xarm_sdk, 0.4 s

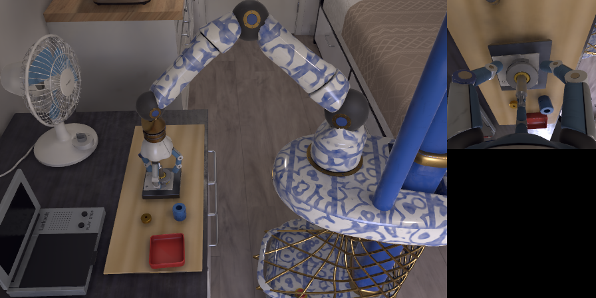R 556 113 58, 1 1 -100, -93 37 0, 72, tips 0 -44 147, 38 22 147, -38 22 147. Base. Camera 211 856 911, 15 -71 -69, -98 -20 -1
arm.set_servo_cartesian([556.3, 112.5, 58.4, -179.8, 0.6, -111.8])
arm.set_gripper_position(430)
arm.move_thumb(0.0, -43.9, 146.6)
arm.move_index(38.1, 21.8, 146.7)
arm.move_middle(-38.2, 22.0, 146.8)
base.move(0.0, 0.0, 0.0)

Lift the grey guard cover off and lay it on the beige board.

arm.set_servo_cartesian([556.3, 112.6, 58.6, -179.8, 0.6, -111.8])
arm.set_gripper_position(330)
arm.move_thumb(0.0, -35.3, 146.7)
arm.move_index(30.2, 18.0, 146.8)
arm.move_middle(-30.2, 17.9, 146.8)
